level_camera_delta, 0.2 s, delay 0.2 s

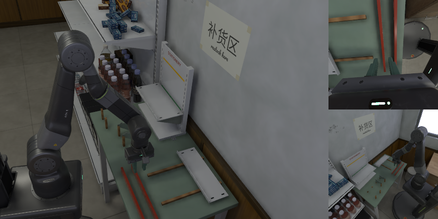R -50 958 814, 0 100 1, -91 0 -41, 30. Base. Camera 1884, 4 62 79, 100 -6 0

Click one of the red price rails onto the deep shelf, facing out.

R503505496499500500500
